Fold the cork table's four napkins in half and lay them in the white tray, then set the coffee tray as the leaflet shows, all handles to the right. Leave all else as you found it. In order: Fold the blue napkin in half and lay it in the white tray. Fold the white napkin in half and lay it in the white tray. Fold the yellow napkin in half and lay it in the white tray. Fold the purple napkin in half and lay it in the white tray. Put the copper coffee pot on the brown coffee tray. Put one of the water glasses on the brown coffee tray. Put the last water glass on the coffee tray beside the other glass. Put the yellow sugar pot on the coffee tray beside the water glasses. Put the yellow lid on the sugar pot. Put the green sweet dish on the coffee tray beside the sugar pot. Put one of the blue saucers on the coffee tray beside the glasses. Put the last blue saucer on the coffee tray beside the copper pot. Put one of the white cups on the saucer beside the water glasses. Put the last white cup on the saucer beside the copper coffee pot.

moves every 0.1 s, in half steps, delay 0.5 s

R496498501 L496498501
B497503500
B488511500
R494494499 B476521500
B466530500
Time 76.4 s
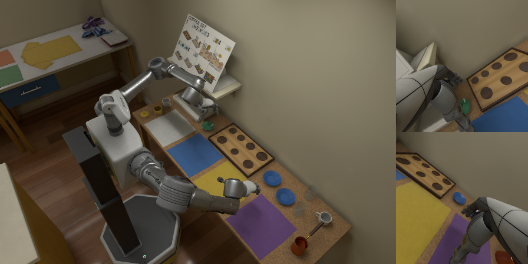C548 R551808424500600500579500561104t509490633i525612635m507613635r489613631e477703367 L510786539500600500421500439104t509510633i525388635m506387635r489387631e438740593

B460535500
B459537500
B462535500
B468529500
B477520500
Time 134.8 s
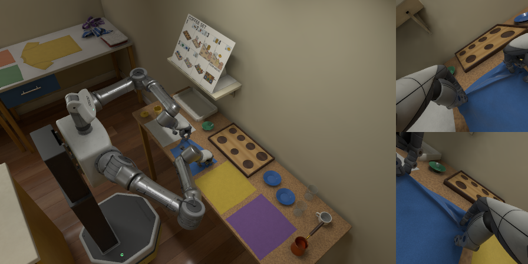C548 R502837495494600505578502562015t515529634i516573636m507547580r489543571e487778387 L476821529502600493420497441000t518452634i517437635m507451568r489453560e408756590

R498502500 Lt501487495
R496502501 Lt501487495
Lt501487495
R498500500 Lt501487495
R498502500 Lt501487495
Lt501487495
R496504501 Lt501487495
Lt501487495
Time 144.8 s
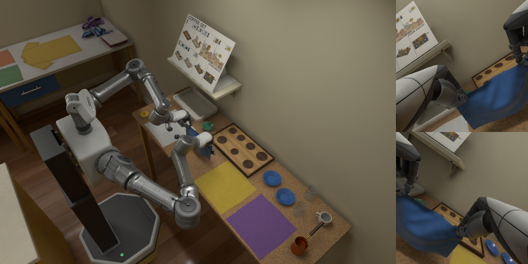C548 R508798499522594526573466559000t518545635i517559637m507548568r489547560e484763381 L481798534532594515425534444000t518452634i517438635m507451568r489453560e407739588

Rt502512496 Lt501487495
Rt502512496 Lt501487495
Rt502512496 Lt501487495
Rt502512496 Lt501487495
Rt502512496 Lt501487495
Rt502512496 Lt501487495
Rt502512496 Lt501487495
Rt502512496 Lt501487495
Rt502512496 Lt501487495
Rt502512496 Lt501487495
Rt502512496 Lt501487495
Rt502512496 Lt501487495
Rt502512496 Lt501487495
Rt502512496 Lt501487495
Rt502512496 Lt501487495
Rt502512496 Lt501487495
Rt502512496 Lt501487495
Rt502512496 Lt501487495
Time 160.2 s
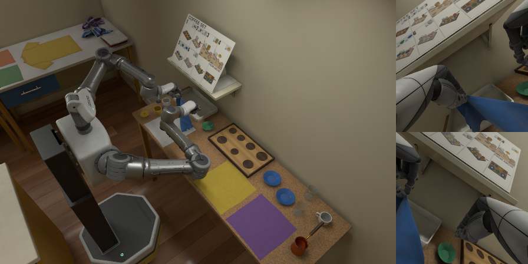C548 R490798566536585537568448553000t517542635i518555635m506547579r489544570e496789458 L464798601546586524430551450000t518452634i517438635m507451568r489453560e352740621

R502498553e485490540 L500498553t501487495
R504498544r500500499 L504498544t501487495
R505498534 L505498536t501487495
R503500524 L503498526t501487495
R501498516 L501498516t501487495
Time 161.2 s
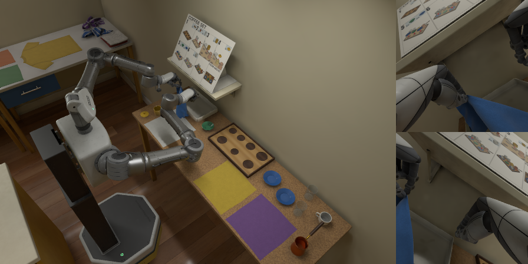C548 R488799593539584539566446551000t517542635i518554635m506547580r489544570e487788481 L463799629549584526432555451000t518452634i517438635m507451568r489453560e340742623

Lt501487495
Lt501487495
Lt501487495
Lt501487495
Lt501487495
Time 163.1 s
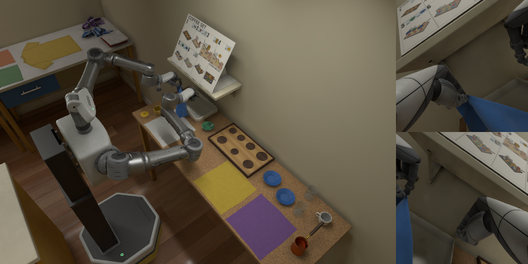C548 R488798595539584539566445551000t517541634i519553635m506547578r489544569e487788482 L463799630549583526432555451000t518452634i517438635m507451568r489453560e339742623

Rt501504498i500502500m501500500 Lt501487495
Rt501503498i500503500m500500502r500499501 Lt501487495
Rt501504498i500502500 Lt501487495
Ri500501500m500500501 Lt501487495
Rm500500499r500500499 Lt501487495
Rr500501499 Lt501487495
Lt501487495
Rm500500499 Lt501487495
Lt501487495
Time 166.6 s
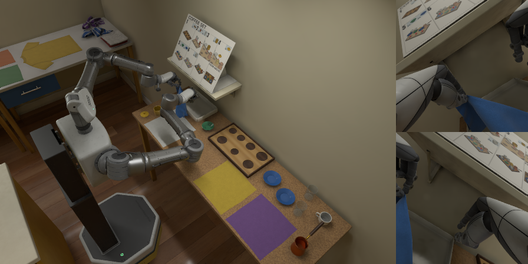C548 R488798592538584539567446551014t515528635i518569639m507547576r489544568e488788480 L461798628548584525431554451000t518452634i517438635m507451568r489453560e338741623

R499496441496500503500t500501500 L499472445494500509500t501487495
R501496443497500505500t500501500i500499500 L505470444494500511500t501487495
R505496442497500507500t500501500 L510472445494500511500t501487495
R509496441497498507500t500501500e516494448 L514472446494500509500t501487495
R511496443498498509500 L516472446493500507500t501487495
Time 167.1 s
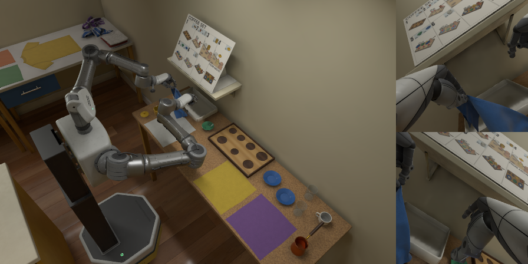C548 R484798578536585538568448552056t511502633i517600636m507547580r489543571e491789471 L454793616545586524430551450000t518452634i517438635m507451568r489453560e335735622

R516496444500498508500t500501500i499499499 L516472446493500507500t501487495
R518496444500498508500 L514472446494500509500t501487495
R518496444498500509500i500499500 L514472448496500509500t501487495
R518496446498500509500e509488439 L514472448495500507500t501487495
R518496448497498507500 L516474446493500507500t501487495
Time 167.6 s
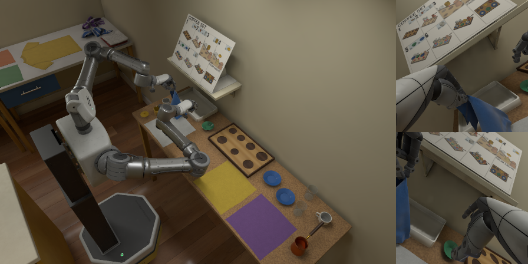C548 R485797563532587536569452554054t511503634i517599636m507547580r489543571e495790458 L455786602537591519426541447000t518452634i517438635m507451568r489453560e342729619

R520498445497498507500 L518476446494500509500t501487495
R520498445498498509500 L518482448496500509500t501487495
R520498447500498508500 L520484447495500507500t501487495e546482477
R522498447500498508500 L520486447t501487495
R522500447500498508500 L522488447496500503500t501487495
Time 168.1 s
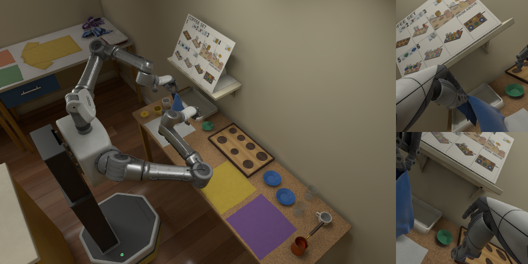C548 R489797548525590536572458555053t511503633i516598635m507547580r489543571e498789441 L459779588530594514423533445000t518452634i517438635m507451568r489453560e353723615

R523500449500498508500e490478427 L524492444t501487495
R523502451500498510500e488474427 L524494446498502502500t501487495
R525504450500498512500 L525496448498502502500t501487495
R525506450500498512500 L525498448498500502500t501487495
R527504450500498510500 L525498448498500502500t501487495
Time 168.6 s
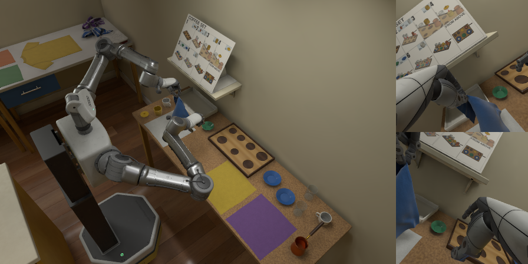C548 R494797534517592535574464557053t511503633i516597636m507547580r489543571e498786422 L464774574524597510421525443000t518452634i517438635m507451568r489453560e365718609

R527506450502498512500 L527498448498500502500t501487495
R527506450502498512500 L525498450496500503500t501487495
R527506452500498512500 L525498448t501487495
R526506454500498510500 L523498451498500500500t501487495
R523504459502498510500 L520498457498500500500t501487495
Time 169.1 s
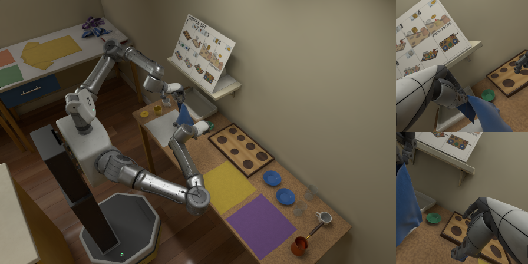C548 R501798520507593536576472559053t511503633i516597636m507547580r489543571e494780401 L471774559521597507421522443000t518452634i517438635m507451568r489453560e379716601

R516504466502498508500 L516498466t501487495
R511502475501500506500 L511498475498500500500t501487495
R507500484501500504500 L507498482t501487495
R503498493 Lt501487495
Lt501487495
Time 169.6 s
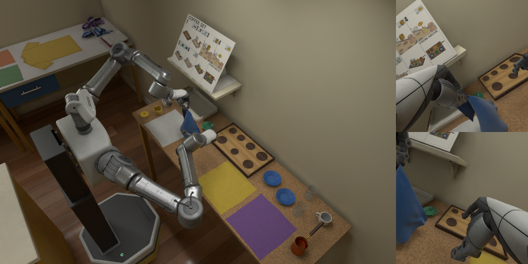C548 R509800507497593537577479560053t511503633i516597636m507547580r489543571e486771384 L479773544519598505420518443000t518452634i517438635m507451568r489453560e391715592

Lt501487495
Lt501487495
Lt501487495
Lt501487495
Lt501487495
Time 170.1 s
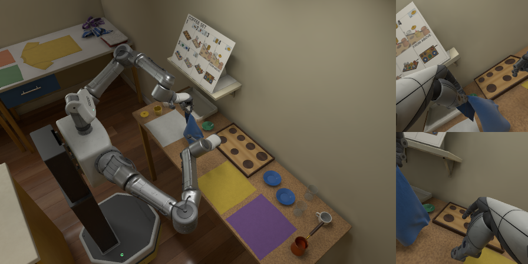C548 R512801501491592538578482560053t511503633i516597636m507547580r489543571e482766378 L482773538518598504420517443000t518452634i517438635m507451568r489453560e396715587

Lt501487495
Lt501487495
Lt501487495
Lt501487495
Lt501487495
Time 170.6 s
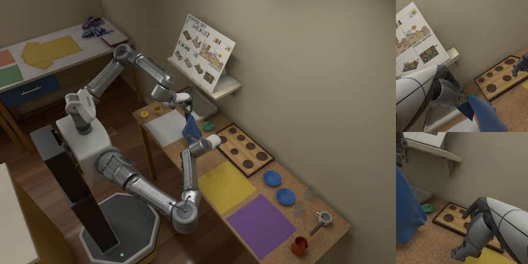C548 R512801501492592538578482560053t511503633i516597636m507547580r489543571e482766378 L482773538518598504420517443000t518452634i517438635m507451568r489453560e396715587

Lt501487495
Lt501487495
Lt501487495
Lt501487495
Lt501487495
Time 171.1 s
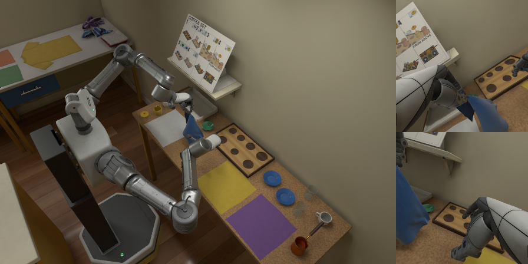C548 R512801501492592538578482560053t511503633i516597636m507547580r489543571e482766378 L482773538518598504420517443000t518452634i517438635m507451568r489453560e396715587

Lt501487495
Lt501487495
Lt501487495
Lt501487495
Lt501487495
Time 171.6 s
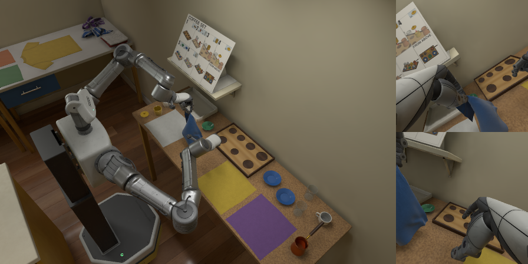C548 R512801501492592538578482560053t511503633i516597636m507547580r489543571e482766378 L482773538518598504420517443000t518452634i517438635m507451568r489453560e396715587

Lt501487495
Lt501487495
Lt501487495
Lt501487495
Lt501487495
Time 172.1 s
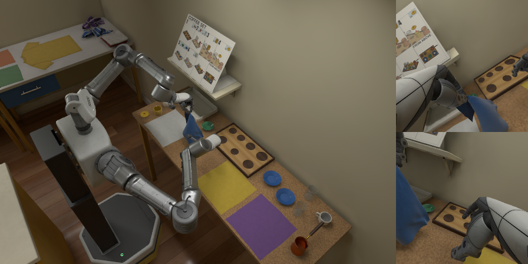C548 R512801501492592538578482560053t511503633i516597636m507547580r489543571e482766378 L482773538518598504420517443000t518452634i517438635m507451568r489453560e396715587

Lt501487495
Lt501487495
Lt501487495
Lt501487495
Lt501487495
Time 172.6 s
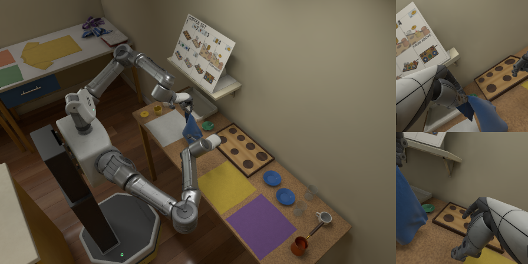C548 R512801501492592538578482560053t511503633i516597636m507547580r489543571e482766378 L482773538518598504420517443000t518452634i517438635m507451568r489453560e396715587

Lt501487495
Lt501487495
Lt501487495
Lt501487495
Lt501487495
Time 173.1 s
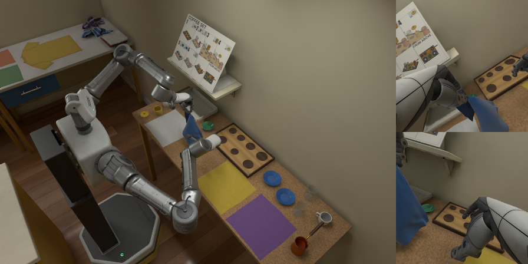C548 R512801501492592538578482560053t511503633i516597636m507547580r489543571e482766378 L482773538518598504420517443000t518452634i517438635m507451568r489453560e396715587

Lt501487495
Lt501487495
Lt501487495
Lt501487495
R496500503498498500500 Lt501487495
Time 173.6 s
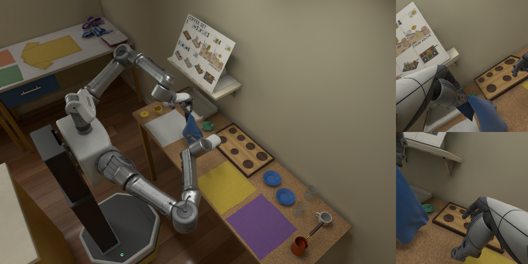C548 R512801501492592538578482560053t511503633i516597636m507547580r489543571e482766378 L482773538518598504420517443000t518452634i517438635m507451568r489453560e396715587

R497502507499494504500 Lt501487495
R499504515501488506500 Lt501487495
R502506522502482510500 Lt501487495
R503508526500478512500 Lt501487495
R501510528500476512500 Lt501487495
R500510531501474514500 Lt501487495
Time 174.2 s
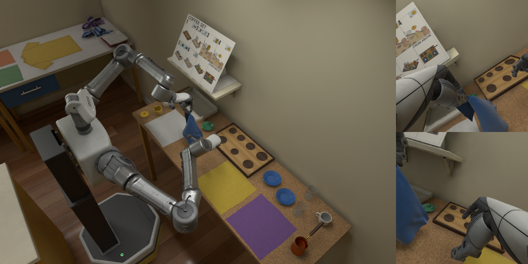C548 R512801501491592537577483561053t511503633i516597636m507547580r489543571e482766378 L482773538518598504420517443000t518452634i517438635m507451568r489453560e396715587

R502510532501474514500 Lt501487495
R502510532503474514500e526512548 Lt501487495
R502512532503474514500 Lt501487495
R502510532500474512500 Lt501487495
R500510533500474512500 Lt501487495
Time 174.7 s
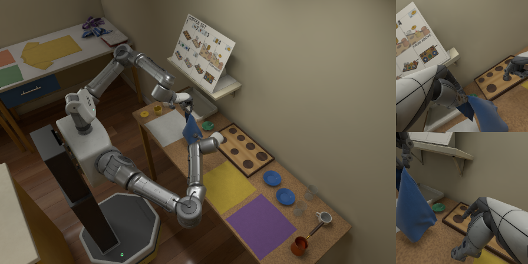C548 R512805507474590534565490575053t511503633i516597636m507547580r489543571e486767384 L482773538518598504420517443000t518452634i517438635m507451568r489453560e396715587

R501510535501474514500 Lt501487495
R501510535501474514500 Lt501487495
R501510535501474514500 Lt501487495
R500512533501474514500 Lt501487495
R498512531500474512500 Lt501487495
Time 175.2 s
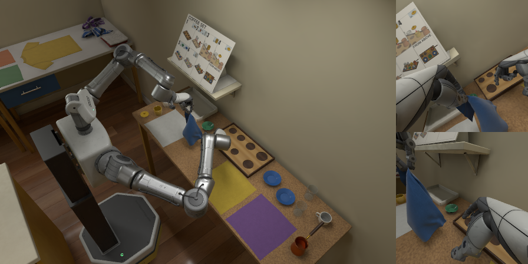C548 R513808516454585526545497589053t511503633i516597636m507547580r489543571e492771396 L482773538518598504420517443000t518452634i517438635m507451568r489453560e396715587

R496510529500474512500 Lt501487495
R491508526500476512500 Lt501487495
R485508525502480510500 Lt501487495
R476508525501486506500 Lt501487495
R465508521 Lt501487495
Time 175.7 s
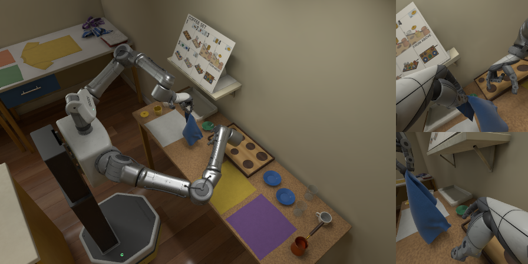C548 R513811525438577514522500598053t511503633i516597636m507547580r489543571e498780414 L482773538518598504420517443000t518452634i517438635m507451568r489453560e396715587

R456506517 Lt501487495
R452506513500500500500 Lt501487495
R453504511e500502498 Lt501487495
R459504508e499502496 L498500500t501487495
R467502507 Lt501487495
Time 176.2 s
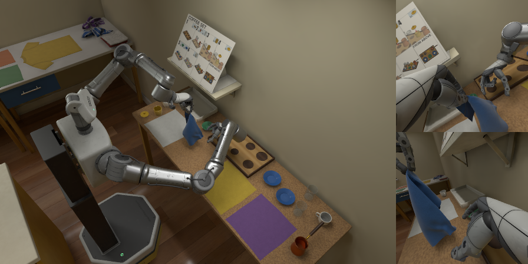C548 R509814531429571503504500600053t511503634i516597636m507547580r489543571e499785430 L482773538518598504420517443000t518452634i517438635m507451568r489453560e396715587

R474502505 Lt501487495
R482500503 Lt501487495
Lt501487495
Lt501487495
Lt501487495
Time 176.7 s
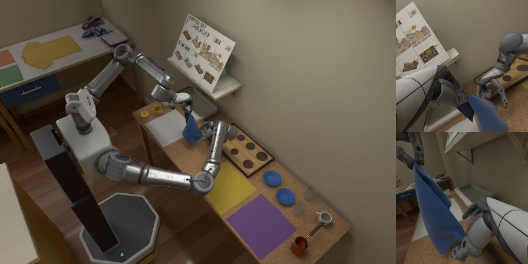C548 R498816535430571502503500600053t511503634i516597636m507547580r489543571e499786428 L482774538518598504420517443000t518452634i517438635m507451568r489453560e396715587

Lt501487495
Lt501487495
Lt501487495
Lt501487495
Lt501487495
Rt501504501i500498500 Lt501487495
Rt501506501i500496500 Lt501487495
Rt501505500i500496500 Lt501487495
Ri500496500 Lt501487495
Rt501503500i500496500 Lt501487495
Rt501504500i500496500 Lt501487495
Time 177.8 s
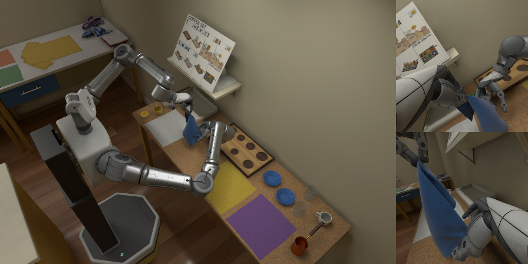C548 R495816535429571502504500600053t511503633i516597636m507547580r489543571e498787428 L482774538518598504420517443000t518452634i517438635m507451568r489453560e396715587

Ri500496500 Lt501487495
Rt501503500i500495500 Lt501487495
Rt501503500i500495500 Lt501487495
Ri500495500 Lt501487495
Ri500495500 Lt501487495
Rt500502500i500495500 Lt501487495
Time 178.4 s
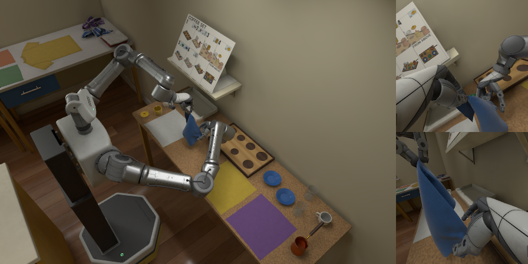C548 R495816535429571502504500600041t512511634i516590636m507547580r489543571e498787428 L482774538518598504420517443000t518452634i517438635m507451568r489453560e396715587

Rt501502500i500494500 Lt501487495
Rt501503500i500494500 Lt501487495
Rt501504500i500494500 Lt501487495
Rt501504500i500494500 Lt501487495
Rt501504500i500494500 Lt501487495
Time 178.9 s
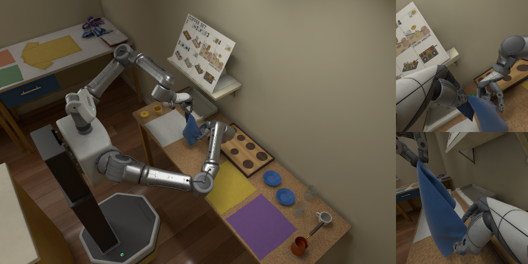C548 R495816535429571502504500600033t513516634i516582636m507547580r489543571e498787428 L482774538518598504420517443000t518452634i517438635m507451568r489453560e396715587

Rt501504500i500494499 Lt501487495
Rt501504501i500494500 Lt501487495
Rt501504500i500495500 Lt501487495
Rt501505500i500495500 Lt501487495
Rt501506500i501494500 Lt501487495
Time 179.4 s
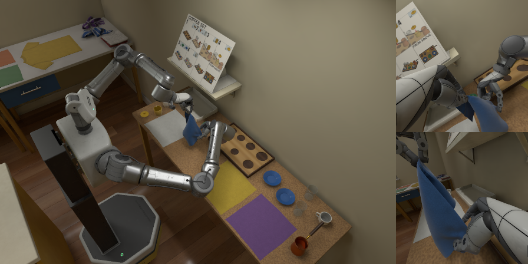C548 R495816535429571502504500600024t514520634i517573636m507547580r489543571e498787428 L482774538518598504420517443000t518452634i517438635m507451568r489453560e396715587

Ri501495500 Lt501487495
Rt501505500i501495500 Lt501487495
Rt501505500i500494500 Lt501487495
Rt501505500i500495500 Lt501487495
Rt501505500i501494499 Lt501487495
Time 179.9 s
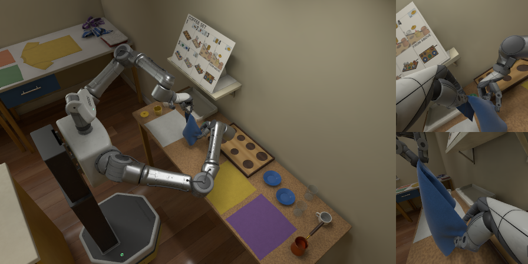C548 R495816535429571502504500600013t515527634i517565636m507547580r489543571e498787428 L482774538518598504420517443000t518452634i517438635m507451568r489453560e396715587

Rt501505500i501495498 Lt501487495
Rt501505500 Lt501487495
Rt501505500 Lt501487495
Rt501506500i500498500 Lt501487495
Rt501507500i500498500 Lt501487495
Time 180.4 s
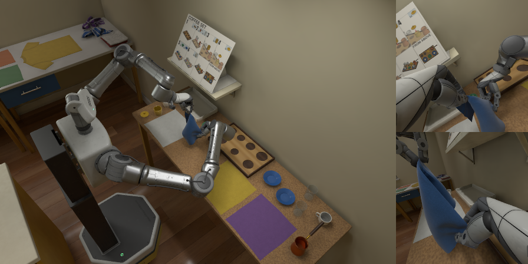C548 R495816535429571502504500600001t516535634i518557636m507547580r489543571e498787428 L482774538518598504420517443000t518452634i517438635m507451568r489453560e396715587

Rt501508499 Lt501487495
Rt502509499i501496499 Lt501487495
Rt501509498 Lt501487495
Rt502514495i502490496m500500498r500500498 Lt501487495
Rt502519493i502484494m500500496r500500497 Lt501487495
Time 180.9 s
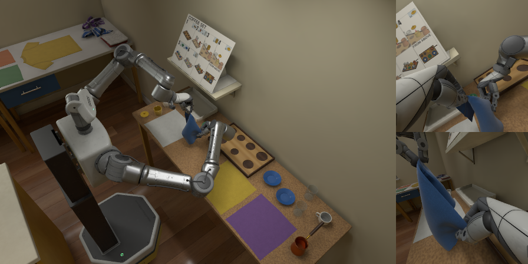C548 R495816535429571502504500600000t517539635i518555635m507547580r489543571e498787428 L482774538518598504420517443000t518452634i517438635m507451568r489453560e396715587

Rt502520493i502483493r500500497 Lt501487495
Rt502520493m500500497r500500497 Lt501487495
Rt502520493m500500497r500500497 Lt501487495
Rt502520493m500500497r500500497 Lt501487495
Rt502520493m500500497r500501497 Lt501487495
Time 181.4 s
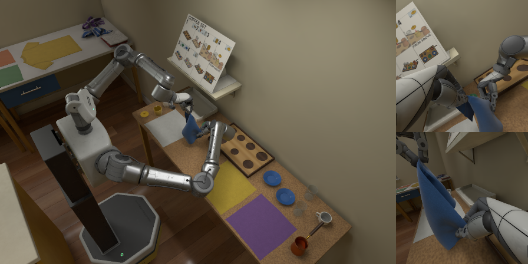C548 R495816535429571502504500600000t517542636i518556636m507547579r489543570e498787428 L482774538518598504420517443000t518452634i517438635m507451568r489453560e396715587

Rt502520493m500500497r500501497 Lt501487495
Rt502520493m500500497r500501497 Lt501487495
Rt502520493m500500497 Lt501487495
Rt502520493m500501497r500501498 Lt501487495
Rt502520493 Lt501487495
